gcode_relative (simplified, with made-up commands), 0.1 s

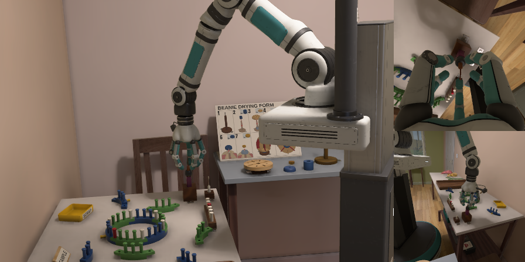R 553 -78 823, 0 0 -100, -100 -5 0, 48, tips 0 -32 147, 30 -10 147, 19 26 147, -19 26 146, -30 -10 146. Base. Camera -321 1466 1339, 46 -86 -22, -88 -46 -5

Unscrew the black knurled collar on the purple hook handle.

G91 G1 X0.6 Y-0.8 Z-3.4 A0.0 B0.0 C0.0 S48.4
